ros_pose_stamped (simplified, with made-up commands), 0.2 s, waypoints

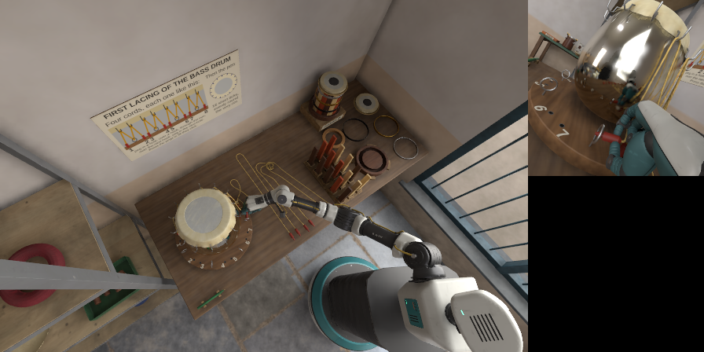R 676 -471 53, 53 18 -83, 82 13 55, 3, tips 17 34 107, 19 57 109, 6 45 63, -10 43 57, -22 42 51. Base. Camera 648 -116 1405, -5 -38 -92, -100 6 3
pose: {position: {x: 0.6758, y: -0.4714, z: 0.0526}, orientation: {x: 0.610, y: 0.736, z: 0.250, w: 0.152}}
gripper: {position: 0.0025}
thumb: {thumb_x: 0.0171, thumb_y: 0.0338, thumb_z: 0.1065}
index: {index_x: 0.0192, index_y: 0.0572, index_z: 0.1088}
middle: {middle_x: 0.0063, middle_y: 0.0454, middle_z: 0.0630}
ring: {ring_x: -0.0098, ring_y: 0.0431, ring_z: 0.0567}
little: {little_x: -0.0219, little_y: 0.0420, little_z: 0.0508}
base: {forward: 0.0000, left: 0.0000, turn_left: 0.000}

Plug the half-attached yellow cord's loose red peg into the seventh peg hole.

pose: {position: {x: 0.6753, y: -0.4649, z: 0.0491}, orientation: {x: 0.606, y: 0.739, z: 0.255, w: 0.147}}
gripper: {position: 0.0004}
thumb: {thumb_x: 0.0181, thumb_y: 0.0390, thumb_z: 0.1043}
index: {index_x: 0.0199, index_y: 0.0517, index_z: 0.1061}
ring: {ring_x: -0.0098, ring_y: 0.0432, ring_z: 0.0568}
little: {little_x: -0.0216, little_y: 0.0420, little_z: 0.0508}
base: {forward: 0.0000, left: -0.0001, turn_left: 0.000}
